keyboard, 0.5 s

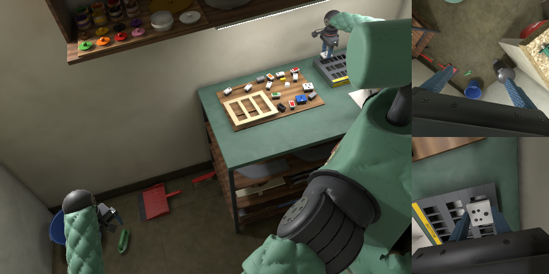R 532 1155 1518, 0 100 0, -26 0 96, 45. L -455 981 441, 0 100 0, -65 0 -76, 110. Base. Camera 2076, -9 76 64, 99 12 0

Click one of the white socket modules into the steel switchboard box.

R> a1 f30 s1 x10
